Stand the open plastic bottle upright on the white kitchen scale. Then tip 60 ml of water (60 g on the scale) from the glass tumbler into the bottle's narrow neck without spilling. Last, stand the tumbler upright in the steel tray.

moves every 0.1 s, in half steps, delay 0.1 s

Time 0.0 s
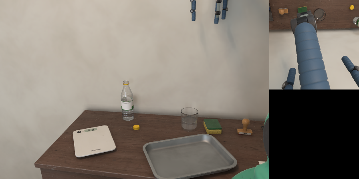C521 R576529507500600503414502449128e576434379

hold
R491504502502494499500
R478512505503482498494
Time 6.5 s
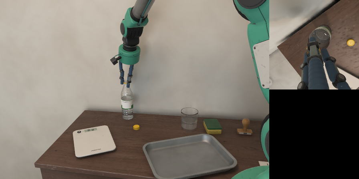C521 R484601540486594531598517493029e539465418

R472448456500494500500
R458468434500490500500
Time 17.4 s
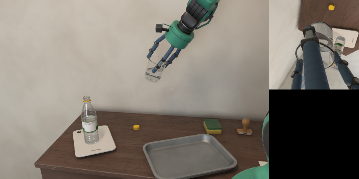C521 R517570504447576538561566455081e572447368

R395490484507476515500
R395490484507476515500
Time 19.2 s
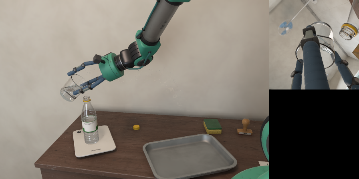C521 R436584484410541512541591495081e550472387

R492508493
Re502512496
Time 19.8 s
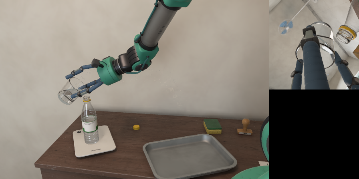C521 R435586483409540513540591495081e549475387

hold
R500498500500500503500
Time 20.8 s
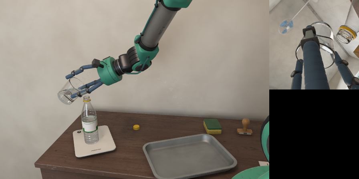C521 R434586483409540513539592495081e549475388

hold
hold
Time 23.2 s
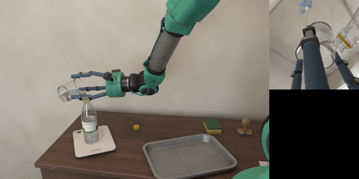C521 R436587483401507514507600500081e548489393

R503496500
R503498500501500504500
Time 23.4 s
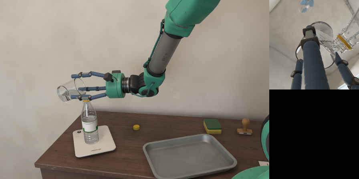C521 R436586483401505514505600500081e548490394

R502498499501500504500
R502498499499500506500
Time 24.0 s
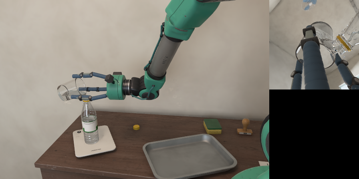C521 R437586483401501514501600501081e548492395

Re493488511
R497502500498500488500
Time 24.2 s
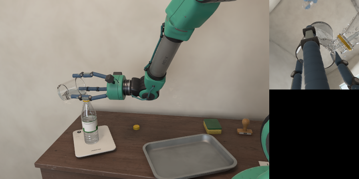C521 R437586483401499514500600501081e548492395

R494504499496500472500
R494496499495500465500
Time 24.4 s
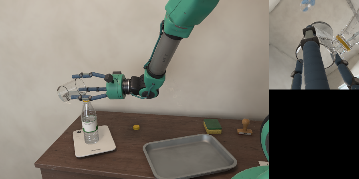C521 R437587483401506514506600500081e548490395

R496494501495500468500
R497494502498500481500
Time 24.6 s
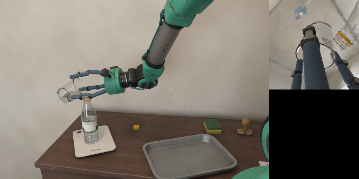C521 R436586483403520514520598498081e549484392

Re497480500
R500498500500500500500
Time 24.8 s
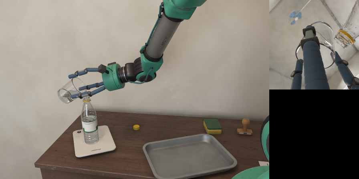C521 R436586483404526514526597497081e549480390

hold
hold
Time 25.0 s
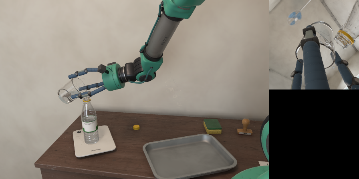C521 R436586483404526513526597497081e549479391

hold
hold
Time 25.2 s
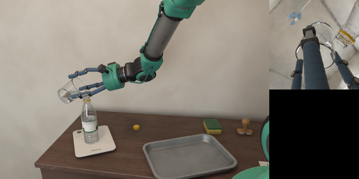C521 R436586483404526513526597497081e549479391

hold
hold
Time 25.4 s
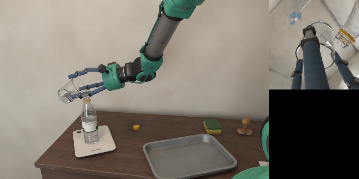C521 R436586483404526513526597497081e549479391

hold
hold
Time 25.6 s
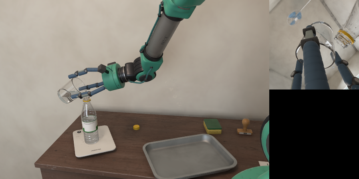C521 R436586483404526513526597497081e549479391

hold
hold
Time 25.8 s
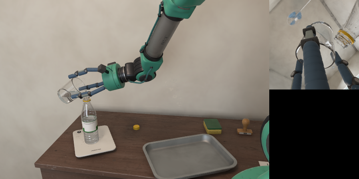C521 R436586483404526513526597497081e549479391

hold
hold
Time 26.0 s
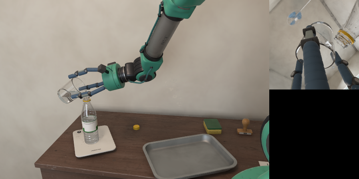C521 R436586483404526513526597497081e549479391

R503482485500500497500
R506464469498500491500
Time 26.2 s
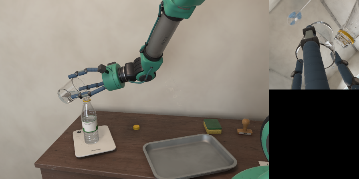C521 R436586483404526513526597497081e549479391

R511446456497500487500
R517442454498500484500
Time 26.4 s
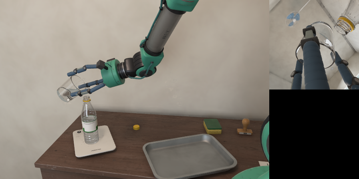C521 R437581479406530514530595496081e550475386

R539450459495502478500
R565464469493504472500
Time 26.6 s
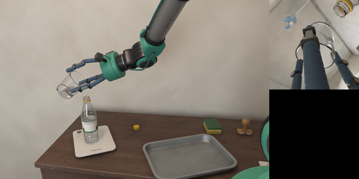C521 R439575474408537514537593495081e553468379

R585486488492508471500
R598504504491510469500
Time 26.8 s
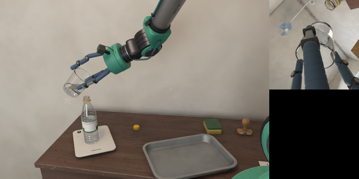C521 R447572471413547515547588492081e557461372

R603512510489512467500
R602514513491512466500
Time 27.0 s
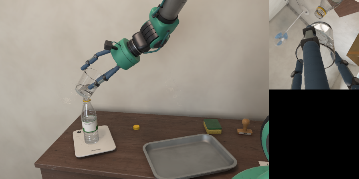C521 R458573472420558517556582486081e561455368

R603512510492512468500
R603512510492512468500
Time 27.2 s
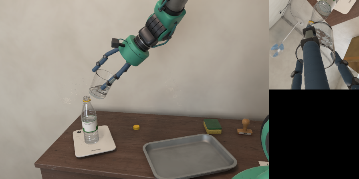C521 R469575473429568518565574481081e563450365

R604510509491512466500
R604514509491514466500
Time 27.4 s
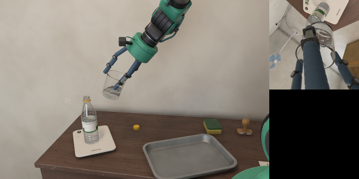C521 R481576473438576519572565476081e565446364

R600524500490512472500
R594538489491510476500
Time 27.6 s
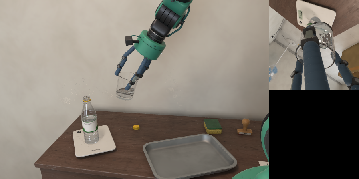C521 R492578474448584519578555470081e566442363

R581554477495510481500
R569566465496508488500
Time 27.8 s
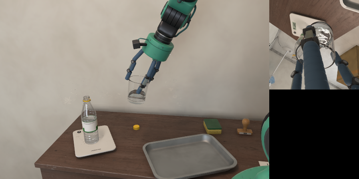C521 R502583472456588518581548466081e567441362

R566572458495506491500
R564574459495506491500
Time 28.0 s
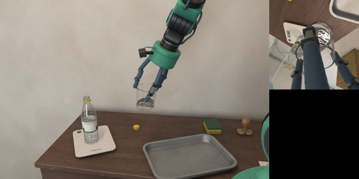C521 R509591468459589518581545463081e568441362

R563574457495506491500
R563572457497506492500
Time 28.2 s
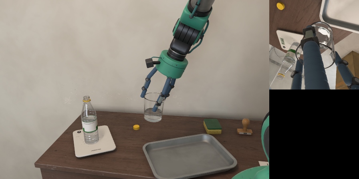C521 R516599464462591518582542461081e569443362

R562570459497506492500
R556568461497506492500
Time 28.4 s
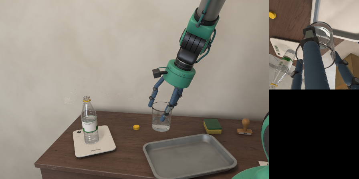C521 R523607459465592517582539458081e569444362

R545570470497504492500
R531570478498504494500
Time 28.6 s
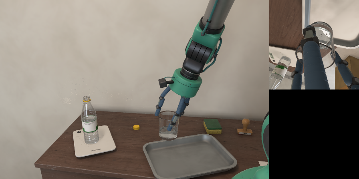C521 R528615455467593517582537456081e570446364

R516564488
R508558494
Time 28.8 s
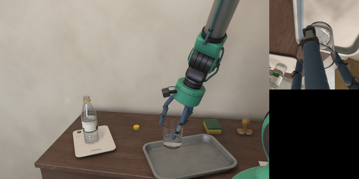C521 R531623453469594517582535455081e570449367

R503548498
R500538500
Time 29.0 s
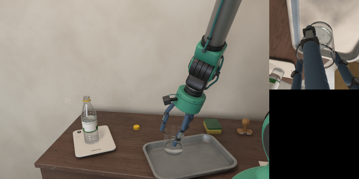C521 R532629453470594517582535455081e569452370

R502528499
R500522500500500500531
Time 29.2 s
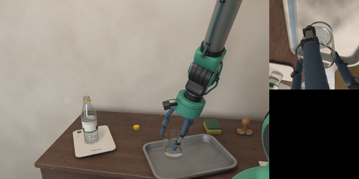C521 R531633453470594517582535455081e568455373

R500510500
R502502499
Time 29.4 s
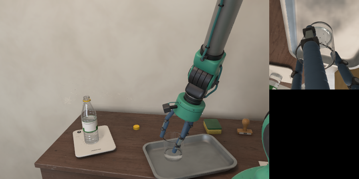C521 R531635453470594516582535455081e568457374

hold
hold
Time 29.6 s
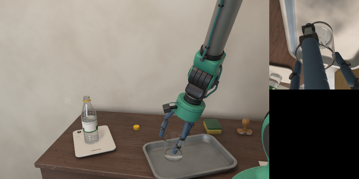C521 R532635453470594516582534455102e568457375

hold
hold
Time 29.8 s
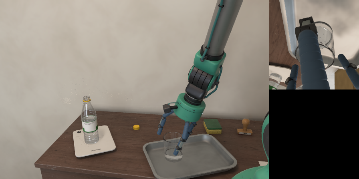C521 R532635453470594517582535455112e568457374

hold
R506482498
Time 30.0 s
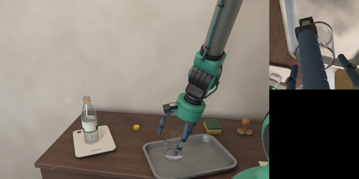C521 R532635453470594517582535455112e568458374

R511464494500500500506
R515450490
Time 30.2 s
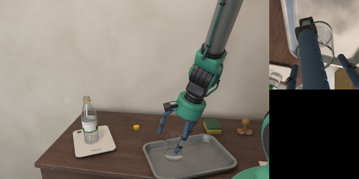C521 R533633453470594517582535455112e568457373

R514444492499500498510
R512436493
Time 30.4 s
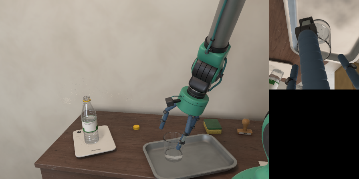C521 R534627451470594517582535455114e570453369

R509434495500500500505
R505438496
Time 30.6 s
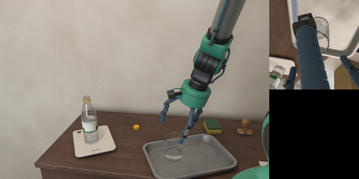C521 R535620451470594517582535455124e571448365

R502444499499500498503
R500452500
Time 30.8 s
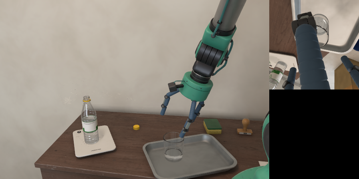C521 R536613450470594518582535455127e572445360

R502460499
R502476499
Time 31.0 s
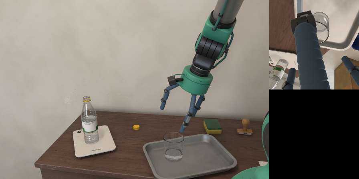C521 R536608450470594517582534455128e572442356

hold
hold
